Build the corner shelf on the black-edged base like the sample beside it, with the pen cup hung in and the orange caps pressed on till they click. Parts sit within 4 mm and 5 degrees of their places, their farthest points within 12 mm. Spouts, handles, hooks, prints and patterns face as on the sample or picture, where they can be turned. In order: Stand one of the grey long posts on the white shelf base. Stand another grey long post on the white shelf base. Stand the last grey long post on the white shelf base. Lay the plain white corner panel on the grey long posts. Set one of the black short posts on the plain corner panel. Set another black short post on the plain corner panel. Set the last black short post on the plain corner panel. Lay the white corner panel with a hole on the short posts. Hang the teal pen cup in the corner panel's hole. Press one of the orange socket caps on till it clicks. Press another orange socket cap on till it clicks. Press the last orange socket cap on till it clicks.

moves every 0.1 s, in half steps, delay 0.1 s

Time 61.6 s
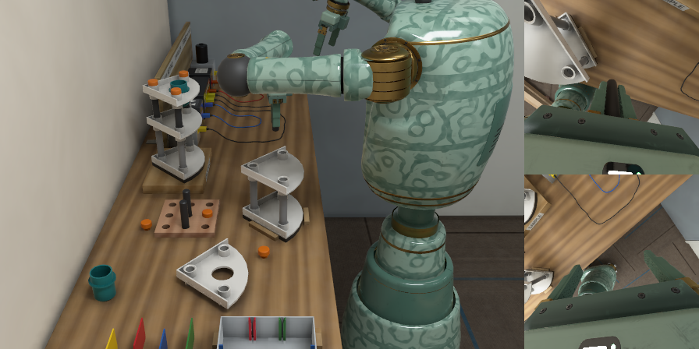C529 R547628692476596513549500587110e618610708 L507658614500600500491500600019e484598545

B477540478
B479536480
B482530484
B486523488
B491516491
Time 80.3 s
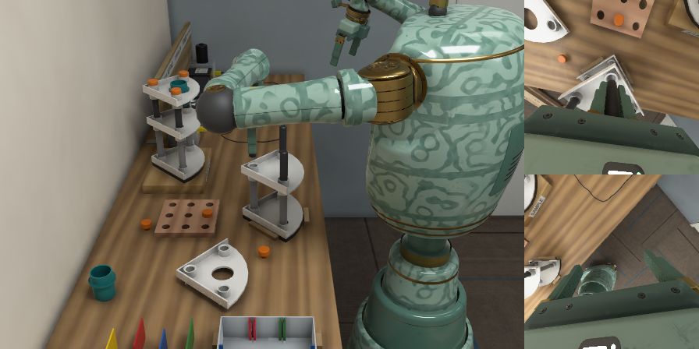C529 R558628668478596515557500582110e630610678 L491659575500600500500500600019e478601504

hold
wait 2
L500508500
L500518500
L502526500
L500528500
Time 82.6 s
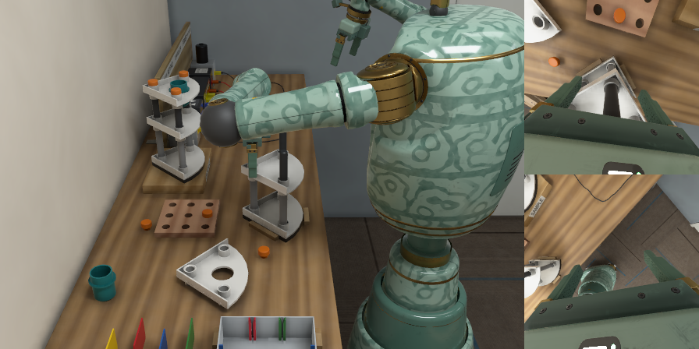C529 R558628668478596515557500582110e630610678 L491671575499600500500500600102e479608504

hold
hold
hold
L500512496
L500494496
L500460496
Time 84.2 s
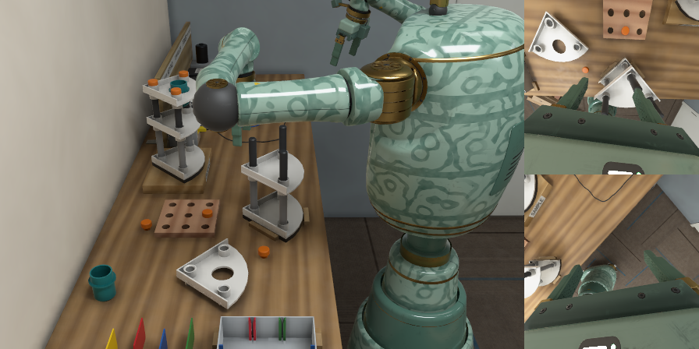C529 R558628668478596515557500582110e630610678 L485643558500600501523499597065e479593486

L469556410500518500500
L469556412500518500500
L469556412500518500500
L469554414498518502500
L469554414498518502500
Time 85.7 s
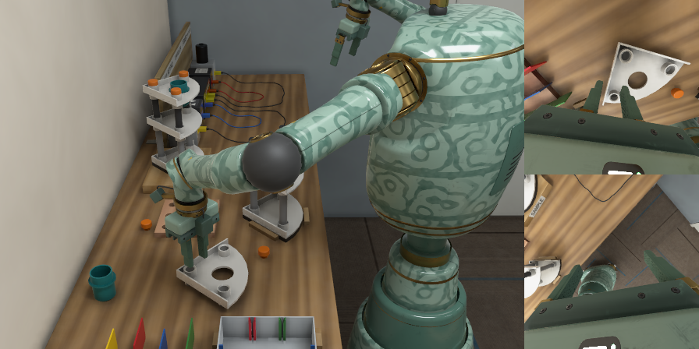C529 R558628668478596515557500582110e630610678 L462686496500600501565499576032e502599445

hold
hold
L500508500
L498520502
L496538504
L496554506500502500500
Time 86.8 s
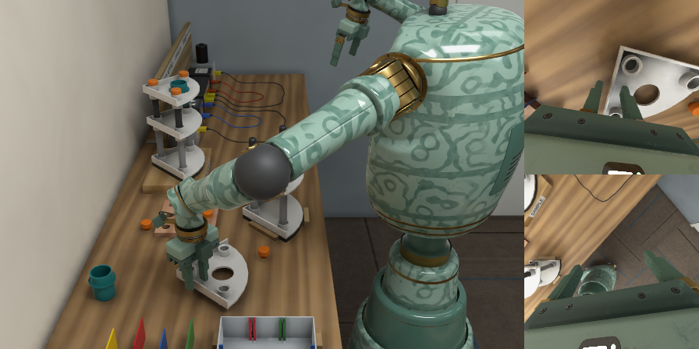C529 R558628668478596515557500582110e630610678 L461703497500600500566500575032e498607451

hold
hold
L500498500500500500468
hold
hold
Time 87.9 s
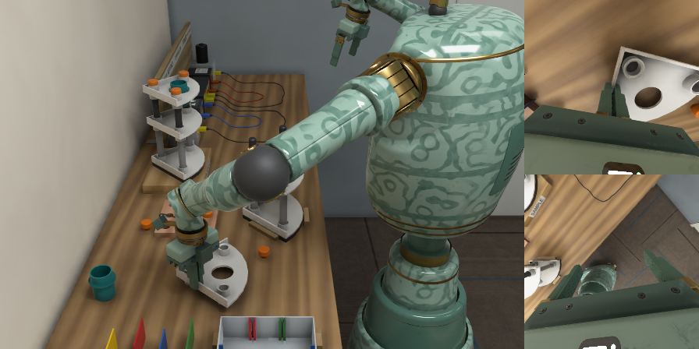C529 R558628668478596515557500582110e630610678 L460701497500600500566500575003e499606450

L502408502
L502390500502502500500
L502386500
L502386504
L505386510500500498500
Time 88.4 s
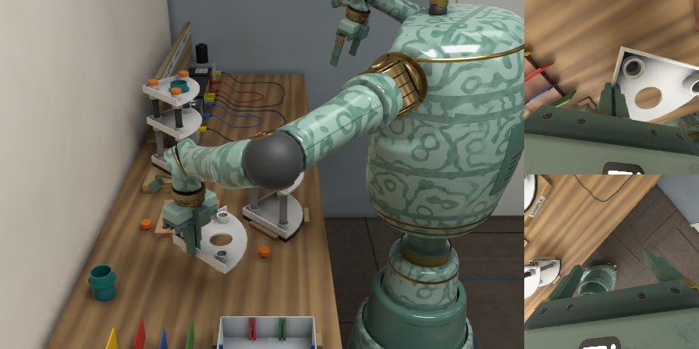C529 R558628668478596515557500582110e630610678 L461677497499600500567500574003e503598444

L513390523500502498500
L522396539
L533410558
L542426576502502500500
L549446588
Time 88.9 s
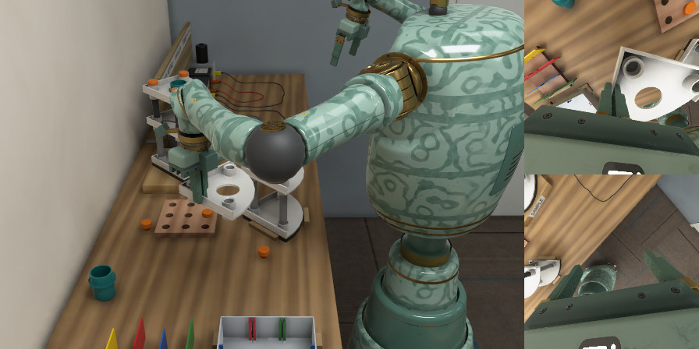C529 R558628668478596515557500582110e630610678 L468649509499600500568501573003e502594445

L553458593502502498500
L555466595e445508565
L555468597502502498500
L555468597
L555468595502502498500
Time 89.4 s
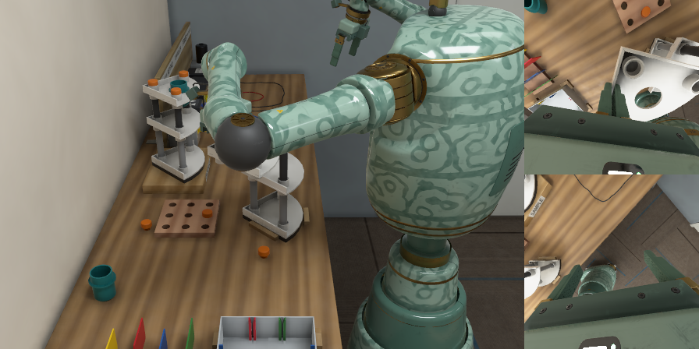C529 R558628668478596515557500582110e630610678 L480641531499600500569501572003e491596458

L555468595
L555468595502502498500
L555470595
L555470595502502500500
L555472595
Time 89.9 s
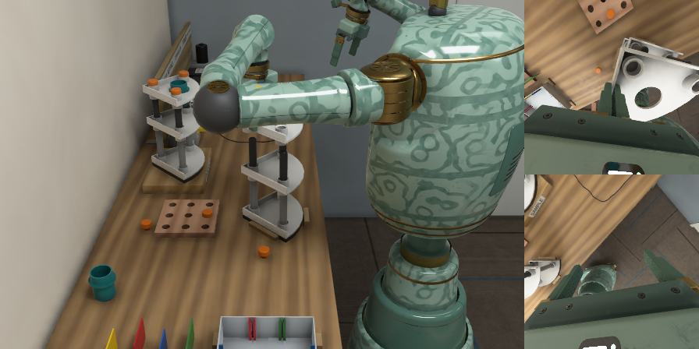C529 R558628668478596515557500582110e630610678 L495633556499600499570501571003e479592485

L557480595504502498500e494486608
L553502589504504498500
L542522576
L527532547
L511530517
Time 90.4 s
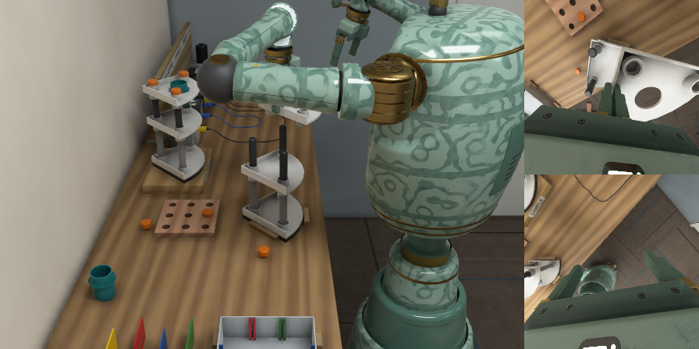C529 R558628668478596515557500582110e630610678 L508634579499600499572501570003e478589513

L502518502
hold
hold
hold
L496498492
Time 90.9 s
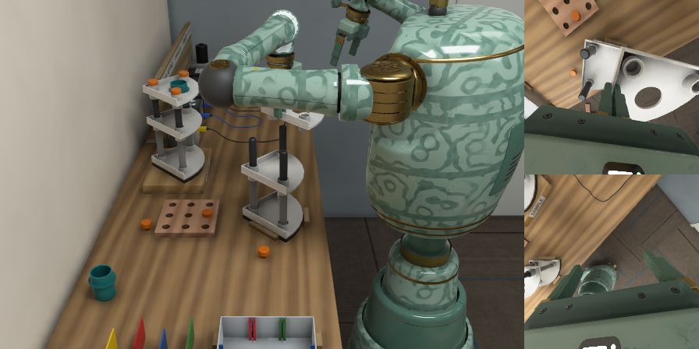C529 R558628668478596515557500582110e630610678 L509637580499600500572500570003e478592515

L485498481
L472500463502500498500
L461500450e497516440
L455502440500502498500
L453506440
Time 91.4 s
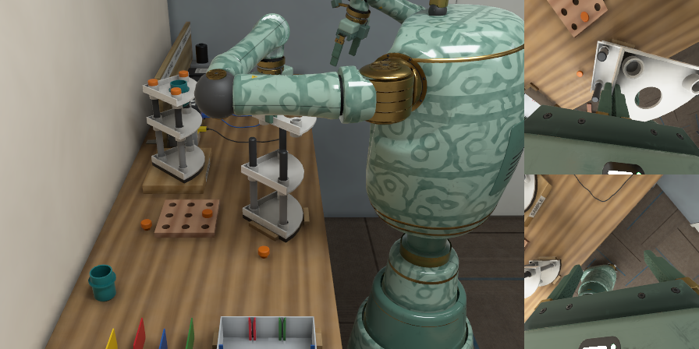C529 R558628668478596515557500582110e630610678 L500638570500600500572499569003e477595502

L466518456
L481528475
L493526490
L500520498
L502516500
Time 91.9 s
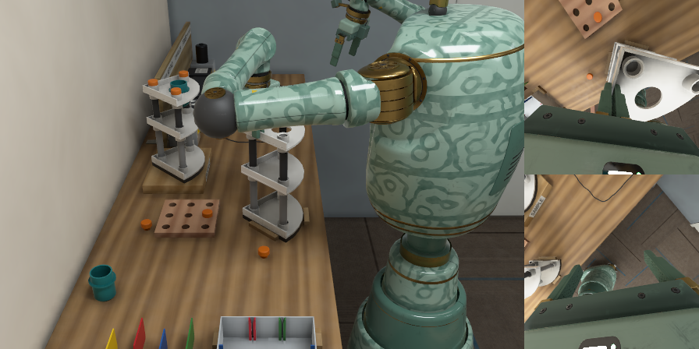C529 R558628668478596515557500582110e630610678 L495644564500600500572500569003e478599494

L502512500
L502506500
L500506500
hold
hold
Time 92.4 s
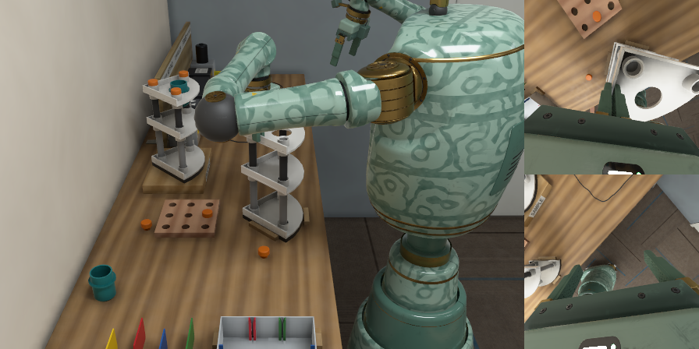C529 R558628668478596515557500582110e630610678 L495646564501600500572499569003e478600493

hold
L500498500
hold
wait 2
L500498500500500500521
hold
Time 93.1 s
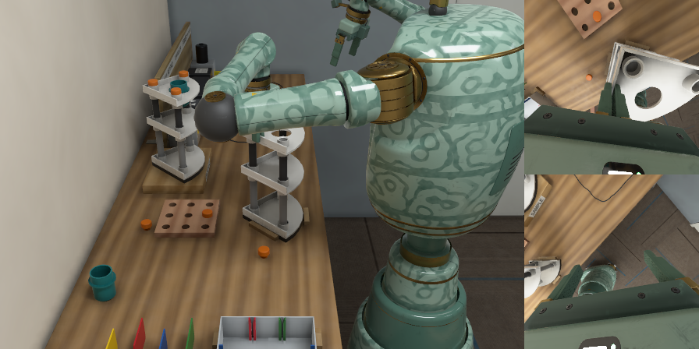C529 R558628668478596515557500582110e630610678 L495646564500600500572500569003e478600494

hold
hold
L502498498
L502492498
L502484500
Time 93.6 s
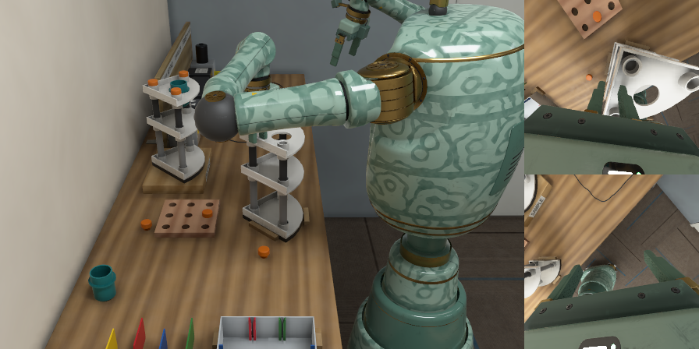C529 R558628668478596515557500582110e630610678 L495646564501600500572500569024e478600494

L504470506
L509462512
L518472529
L526488545
L527504549
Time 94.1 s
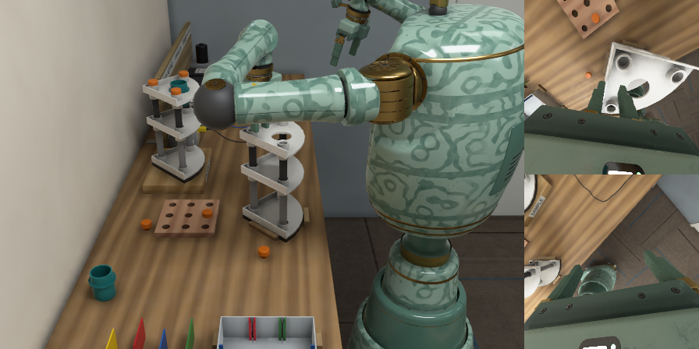C529 R558628668478596515557500582110e630610678 L497639567501600500572500569024e478595498

L522514541
L515520523
L506522508502500500476e503524510
L502518500e502524500
L500514498
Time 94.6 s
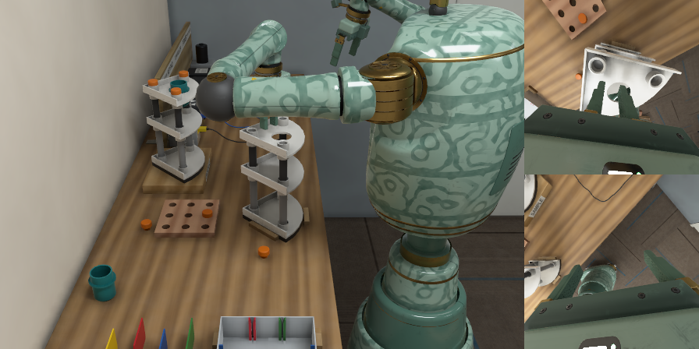C529 R558628668478596515557500582110e630610678 L502643575500600500572500569024e478597507

L500516500
L500520500
L500522498
L500522498
L500516498
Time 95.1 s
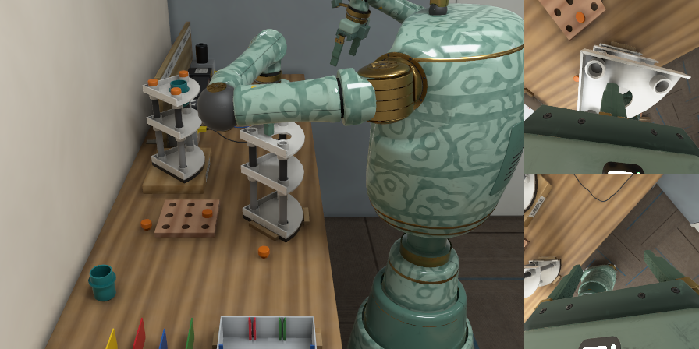C529 R558628668478596515557500582110e630610678 L502648575501600500572499569000e478602507

L500518498
L500522498
L500526498
L500528498
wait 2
L500514498
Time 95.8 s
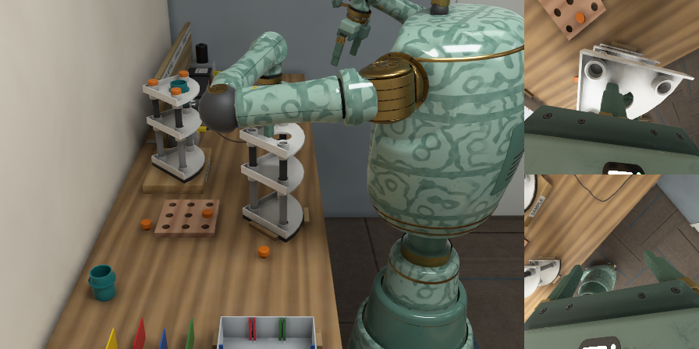C529 R558628668478596515557500582110e630610677 L502648575500600501572500569000e478602507

L500496498
L498468496500498500500
L494440492502496500500
L475448475502490502500e498468472
L452476457502484504500e499490442
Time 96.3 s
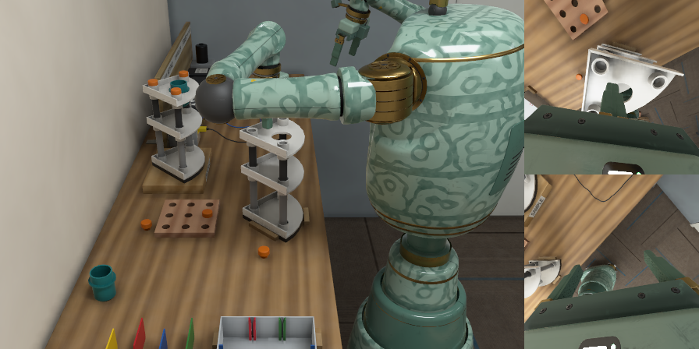C529 R558628668478596515557500582110e630610678 L500641574500600501571499571000e478596506

L431506442502480504500e504508428
L420524432500478506500e508520417
L420532428500480506500
L422536430502482506540
L420536432502482506540
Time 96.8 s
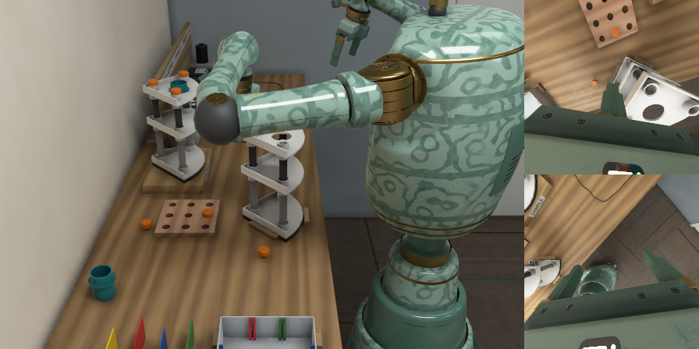C529 R558628668478596515557500582110e630610678 L481644558496600502557501582000e479599487

L420538430500480506540
L420538430500482506532
L422538432502482506500
L422538432502482506500
L422536432502482506500
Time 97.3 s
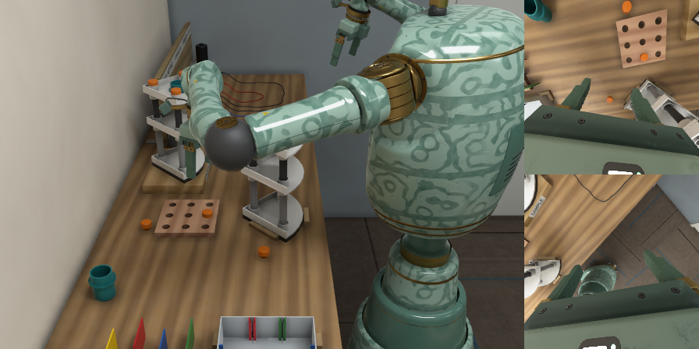C529 R558628668478596515557500582110e630610678 L459655540491600503542501591072e485603470

L420538430502482506500
L420538430500482506500
L420536432500480506500
L422536434502482506500
L422536432502482506500
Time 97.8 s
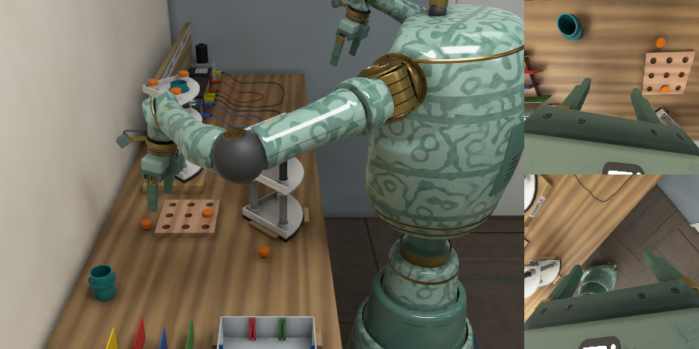C529 R558628668478596515557500582110e630610678 L438665521486599502526502597072e489605463

L422538432502482506500
L422538434502480506500
L422540436502480508500
L427540440502482508500
L437542447502484506500
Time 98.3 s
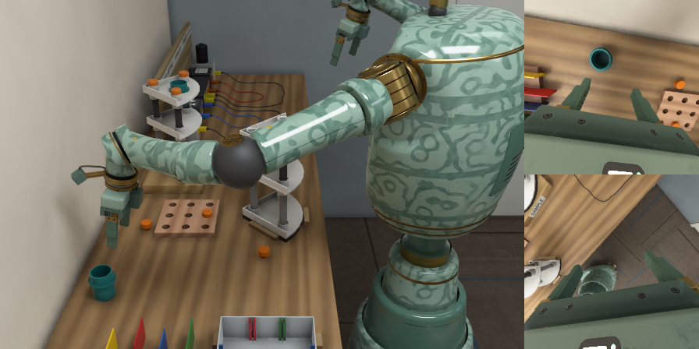C529 R558628668478596515557500582110e630610678 L415677502481598501507500600072e488610467

L456536464502488504500
L477528481500492504500
L492514494
L498504502500498502500
hold
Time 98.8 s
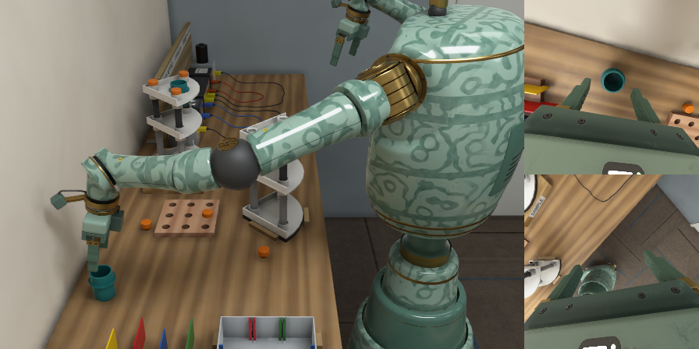C529 R558628668478596515557500582110e630610678 L408683496479598500501500600072e487613471

hold
hold
hold
L498512500
L496526502
L496544506
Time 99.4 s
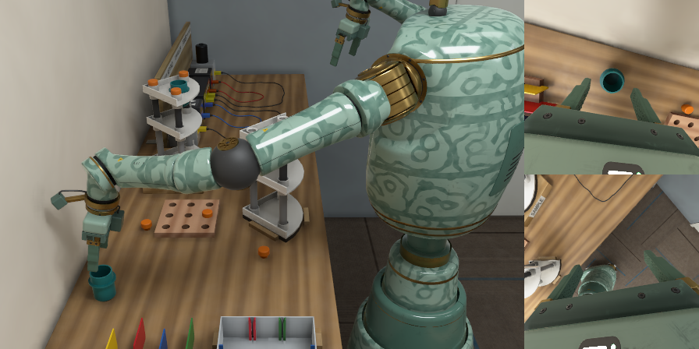C529 R558628668478596515557500582110e630610678 L408685496478598500500500600072e486615473

L496556506
L498550504
L500532502498500500500
L500514500
L500504500
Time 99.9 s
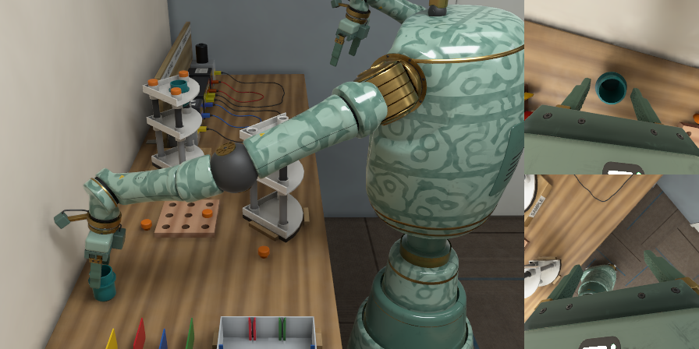C529 R558628668478596515557500582110e630610678 L407696497479598500500500600072e486620480

hold
L500498500500500500474
hold
hold
hold
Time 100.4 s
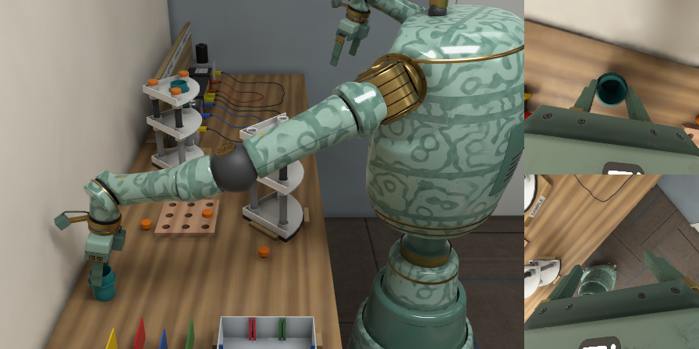C529 R558628668478596515557500582110e630610678 L407696497479598500500500600048e485620480

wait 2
L500486500
L502470500
L506444504500504500500
L511422509500506500500
L523410519502506500500
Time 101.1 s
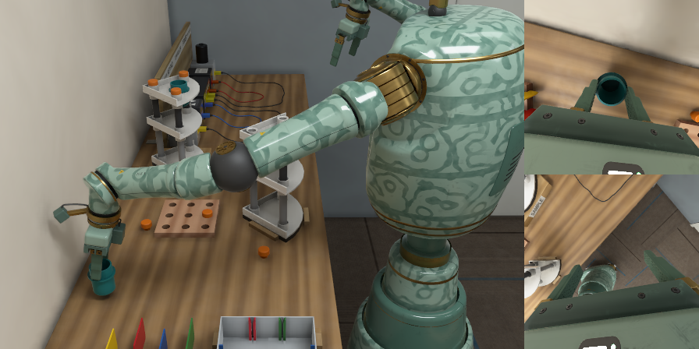C529 R558628668478596515557500582110e630610678 L407690498479598500501500600048e486617476

L538408528502508500500e513454447
L552416539500508500500
L563428547500508500500
L569442554500508498500
L573448558500508498500
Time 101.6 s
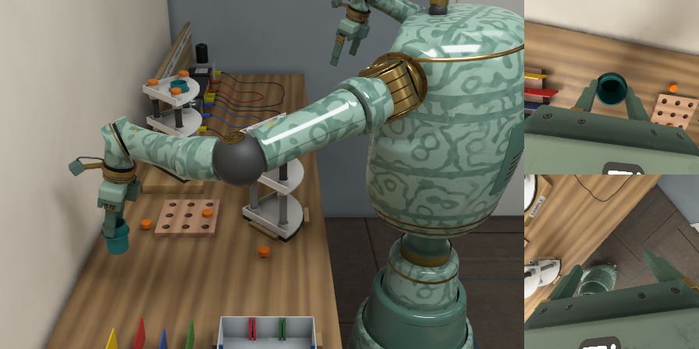C529 R558628668478596515557500582110e630610678 L420666508478597502509500600048e490606462

L577452560500506498500
L577454560500506498500
L577454560500508498500
L577456560500508498500
L577454560502506500500
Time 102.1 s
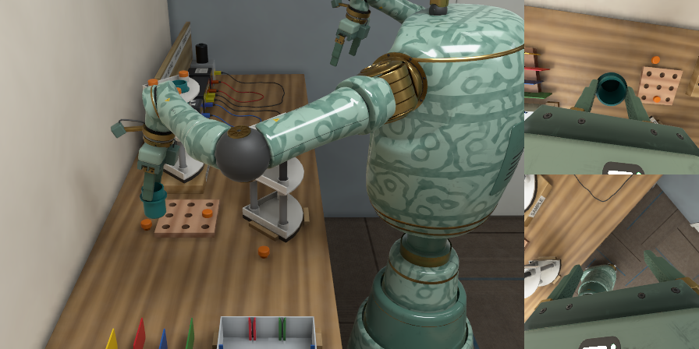C529 R558628668478596515557500582110e630610678 L440654523478598503515501599048e490602460

L577454560502506500500
L577456560500508498500
L577456562500508498500
L577454562500506498500
L579454562500506498500
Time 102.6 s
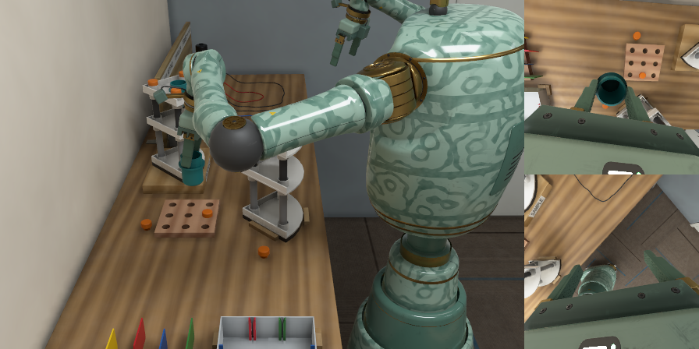C529 R558628668478596515557500582110e630610678 L459643537478597505521500598048e487600465

L579454562500508498500
L579454562500508498500
L577454560500508500500
L577454560500508500500
L579454560500506498500
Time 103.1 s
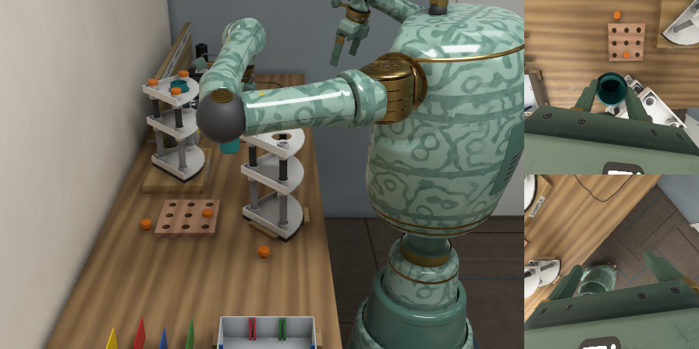C529 R558628668478596515557500582110e630610678 L481630554478597506528500596048e480590484

L579454560500506498500
L579458562500508498500
L577468562502510498500
L571490554502510500500e502482578
L558514543500508500500
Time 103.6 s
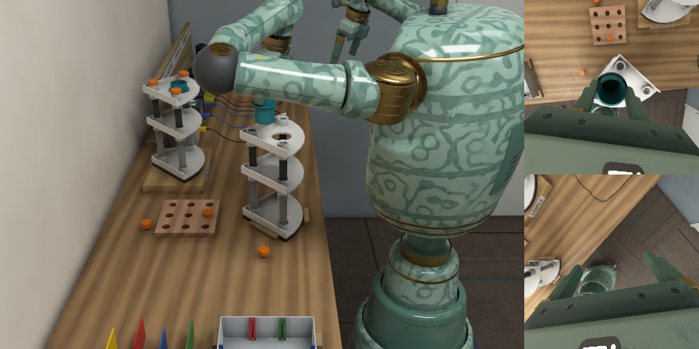C529 R558628668478596515557500582110e630610678 L502620571479598507534500594048e479578506

L535526526
L515526511502502498500
L504516502502502498500
hold
hold
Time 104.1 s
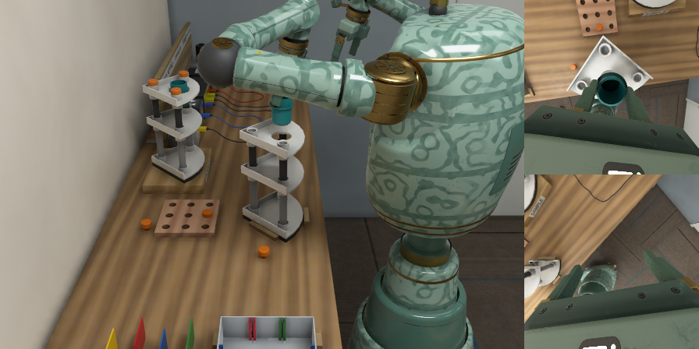C529 R558628668478596515557500582110e630610678 L508625575480598508537500593048e479580512

hold
L500512498
L500524498
L500534498498500500500
L502538500
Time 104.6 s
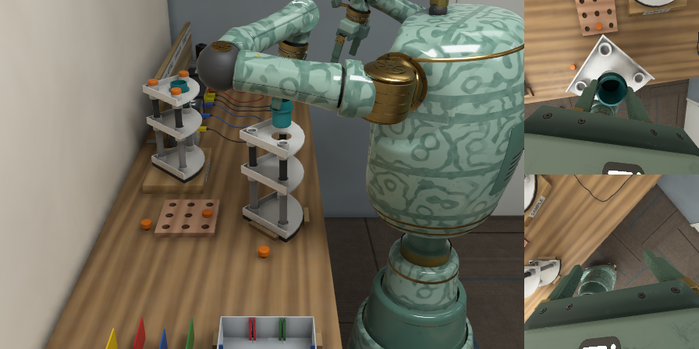C529 R558628668478596515557500582110e630610678 L508628575480598508538500593048e479582511

L502534500
L500524500e498530502
L500524498e498526498
L500530498e500526500
L500538498e500532500
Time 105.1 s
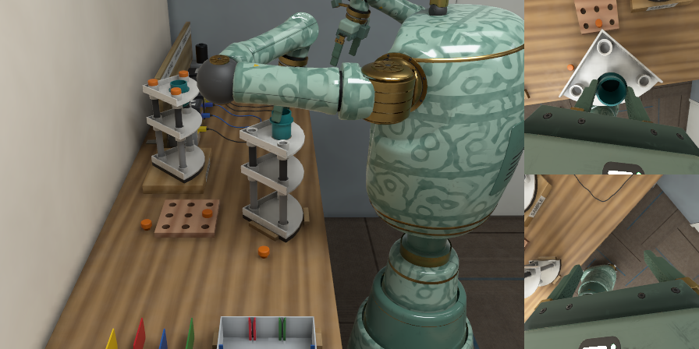C529 R558628668478596515557500582110e630610678 L509636575480598507538501593048e478589512

L502542498e500538498
L500534500
L500522500
L502512498
hold
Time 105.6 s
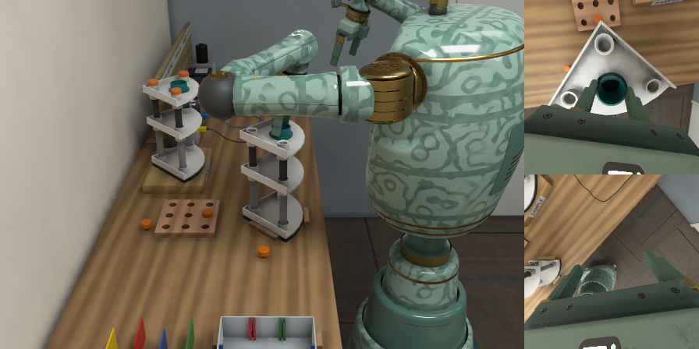C529 R558628668478596515557500582110e630610678 L508645575480598507538501593048e478597512

hold
L500500500500500500516
hold
hold
hold
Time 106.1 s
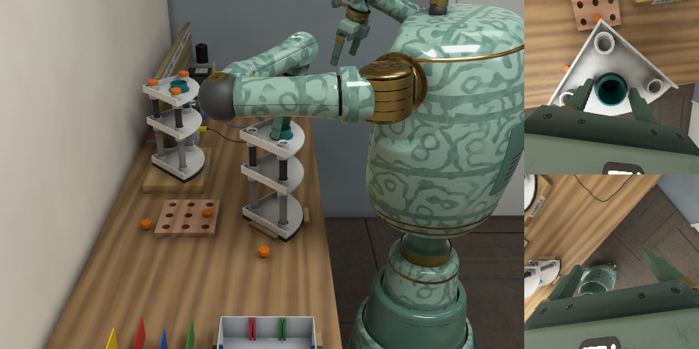C529 R558628668478596515557500582110e630610678 L508646575480598507538501593064e478597512

L502496500
L502484500
L500470496
L495454484500496498500
L490446464500492496500
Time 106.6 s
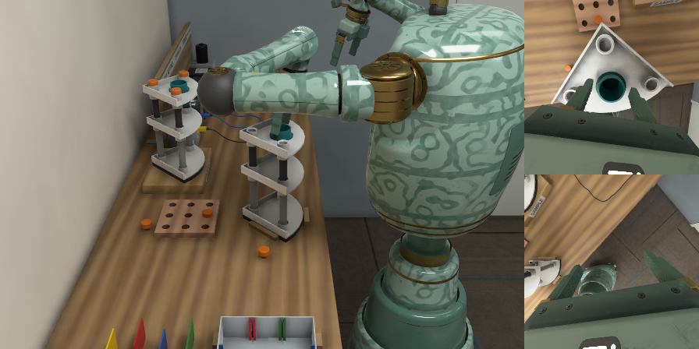C529 R558628668478596515557500582110e630610678 L508642575480598507537501593064e478595512

L480462433500488494500e498476426
L471490409498486492486e500502392
L462514398497484490500e511520377
L463528400498486492500e521528377
L465546404498486492500e534536384
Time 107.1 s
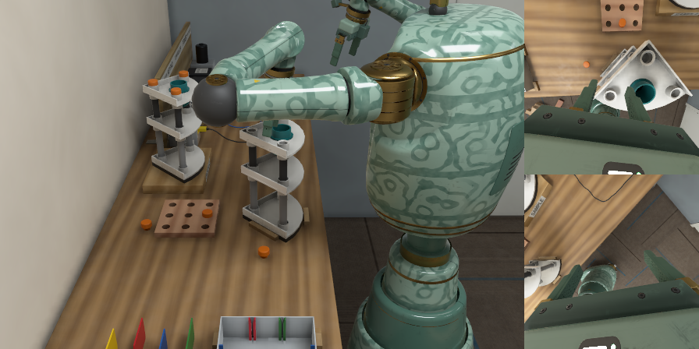C529 R558628668478596515557500582110e631610678 L501637554486599505526499597050e478591490

L467558414498486492500
L474576425498486494500
L485590441498488494500
L496600458498488494500
L505604476498488494500
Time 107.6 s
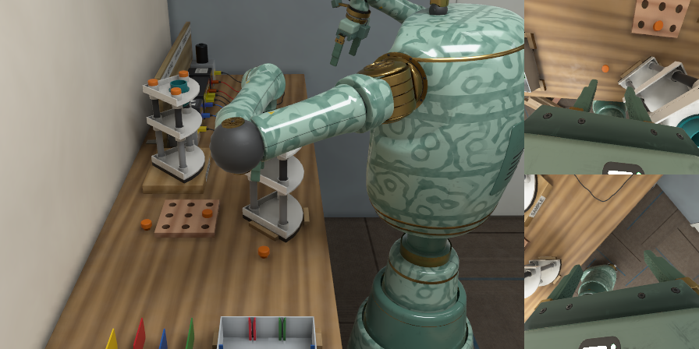C529 R558628668478596515557500582110e631610677 L495657535493600502514499599050e488600463

L511608485498488494500
L512608491500488494500
L512602495500488496500
L510592495500490496500
L506568498500494496500
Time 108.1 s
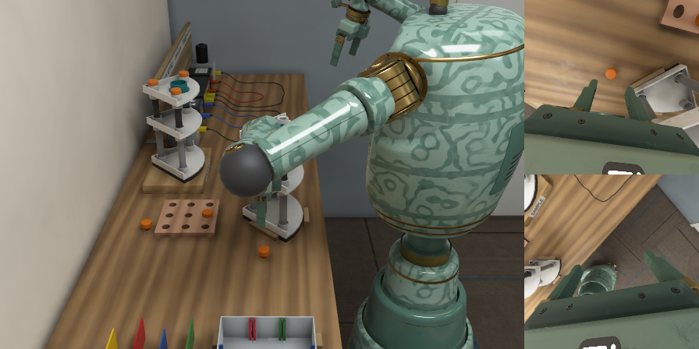C529 R558628668478596515557500582110e631610678 L497685532498600500503500600050e492611462

L504542498500496498500
L504520500
hold
hold
hold
L498510500
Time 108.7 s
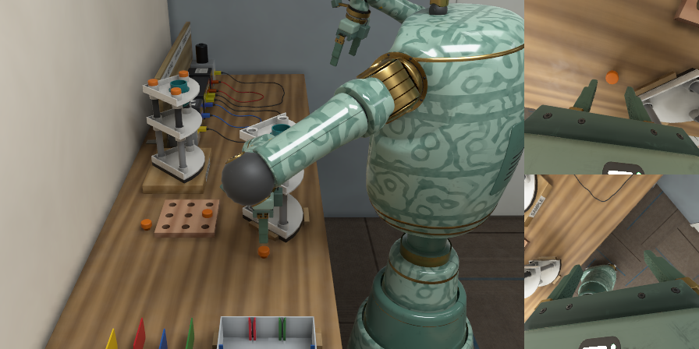C529 R558628668478596515557500582110e631610678 L498693532500600500501500600050e492616463

L498524500
L500544502500498500500
L500554502
L502548500
L502532500502500500500
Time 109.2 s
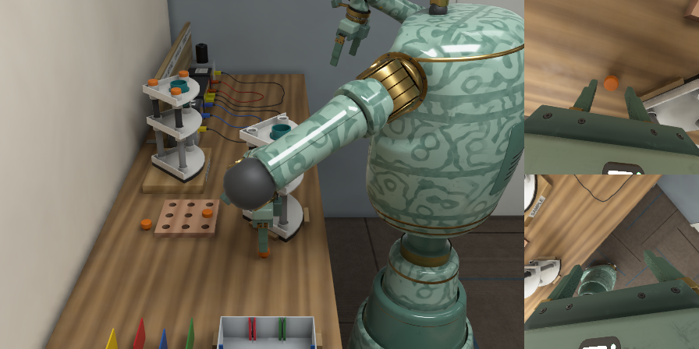C529 R558628668478596515557500582110e631610678 L498702532500600500500500600050e493620465

L502514500
hold
hold
L500500500500500500460
L500500500500500500460
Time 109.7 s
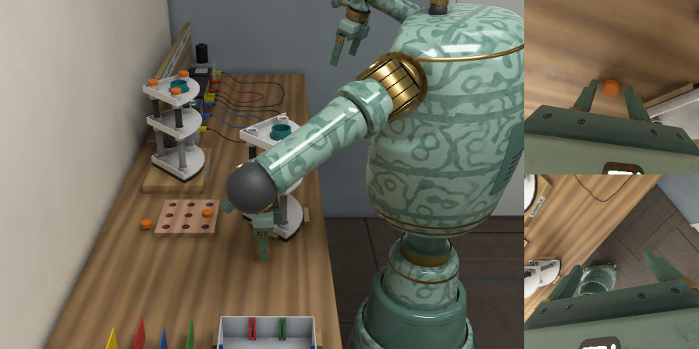C529 R558628668478596515557500582110e631610678 L498706532500600500500500600044e493622466

L500500500500500500460
L500498500500500500490
L502498500500500500490
L502500500500500500490
L500500498
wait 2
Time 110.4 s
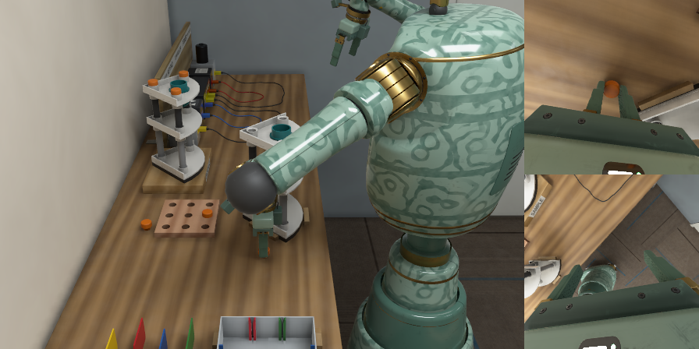C529 R558628668478596515557500582110e631610678 L498706532500600500500500600026e493622466

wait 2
L502484500
L502466500
L500438500
L500412502
L500396502
